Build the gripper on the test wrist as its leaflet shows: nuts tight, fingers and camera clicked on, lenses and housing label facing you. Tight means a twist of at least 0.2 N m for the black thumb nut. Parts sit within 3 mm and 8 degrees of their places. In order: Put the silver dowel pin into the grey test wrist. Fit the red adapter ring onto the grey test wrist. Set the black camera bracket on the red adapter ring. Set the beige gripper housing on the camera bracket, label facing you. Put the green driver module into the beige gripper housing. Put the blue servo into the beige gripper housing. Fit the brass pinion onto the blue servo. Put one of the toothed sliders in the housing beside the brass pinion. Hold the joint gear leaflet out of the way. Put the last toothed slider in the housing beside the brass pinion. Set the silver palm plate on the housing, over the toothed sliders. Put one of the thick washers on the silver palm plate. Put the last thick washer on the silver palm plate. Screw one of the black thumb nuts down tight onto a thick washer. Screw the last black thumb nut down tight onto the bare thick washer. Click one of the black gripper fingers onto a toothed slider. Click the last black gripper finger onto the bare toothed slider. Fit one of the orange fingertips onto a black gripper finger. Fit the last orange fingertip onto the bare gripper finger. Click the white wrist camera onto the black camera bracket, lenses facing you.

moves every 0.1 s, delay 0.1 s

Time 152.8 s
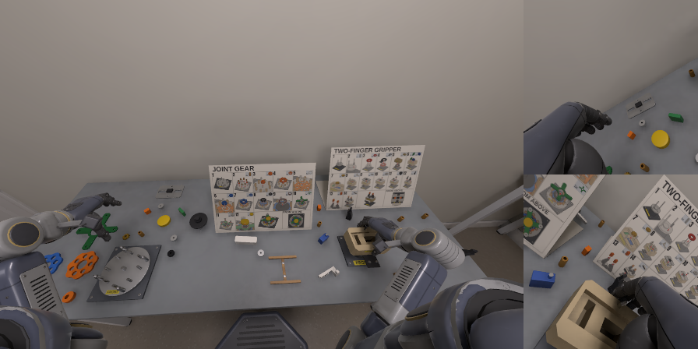C546 R596652318501600500494500600087t515497624i521599626m504599626r487599622l473595607e553634242 L386617318496598517521517404095t515509624i521399626m504398625r487397622l472398604e410625233 E497546

hold
hold
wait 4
Lt500501500i501497499r500508501l500502501
Lt500502499i502496499m501498500r500536494l502520506
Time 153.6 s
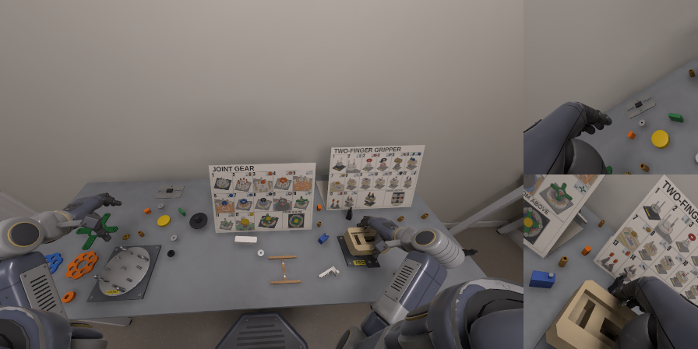C546 R596652318501600500494500600096t515491624i521602625m504602626r487603622l473600605e553634242 L386617318496598517521517404095t515509624i521399626m504398625r487397622l472398604e410625233 E497546

Lt500503499i502495498m502497500r501556472l506550497
Lm502496500r503551449l507560470
Li501498499r501527455l504540453
Lr501506473l501514462
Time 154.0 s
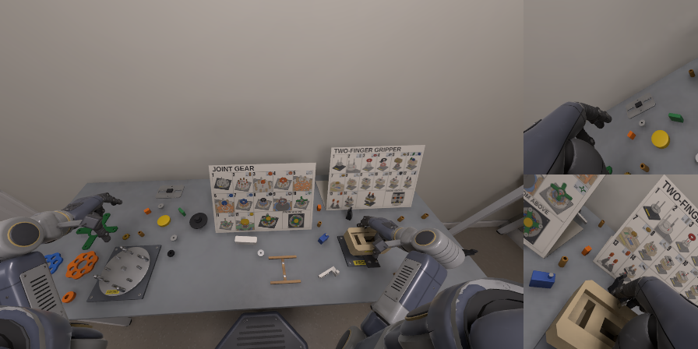C546 R596652318501600500494500600096t515491624i521602625m504602626r487603622l473600605e553634242 L386617318496598517521517404096t515511623i523395624m506395625r489454595l478448601e410625233 E497546

Lr501501494l500498483
Lr500500498l500499494
Lr500500498
Lr500499497l501500497
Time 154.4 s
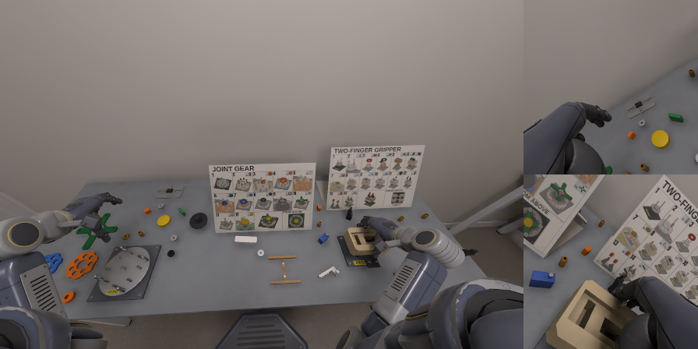C546 R596652318501600500494500600096t515491624i521602625m504602626r487603622l473600605e553634242 L386617318496598517521517404096t515512623i524394624m506393625r490460569l478461561e410625233 E497546

Lr500500498l501500499
R501497499 L501502502500502500500t500488501i500512501m500508500r500500499
R501489500 L504507507499505500500t500484501i500517501m500512500r500500499
R502479502501501500500 L508514514498509500500t500485501i500515501m500512500
R505469506503503500500 L511522522497514500500t500488500i500513500m500512500
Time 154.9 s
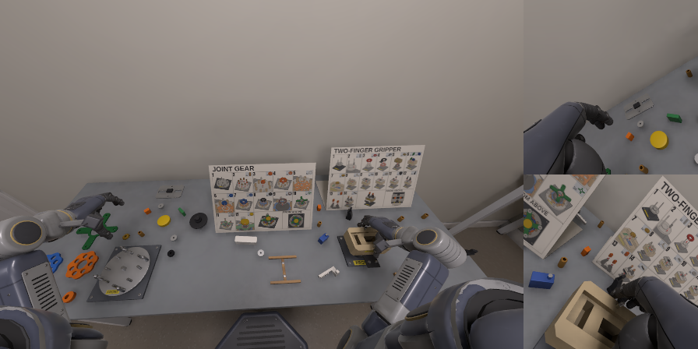C546 R596650318501600500494500600096t515491624i521602625m504602626r487603622l473600605e554634243 L387618320497599516518517403084t515502624i524405625m506400625r490460567l479461560e410624233 E497546

R509462510505505501500 L513527528497517500500t500486500i500513500m500512500
R512457514506507501500e534495510 L514529531497518500500t500486500i500512500m500512500
R514456515507508500500e535493511 L515530532497519500500t500488500i500512500m500512500
R513458514508508500500e531492512 L515530532497519501500t500490500i500512500m500512500
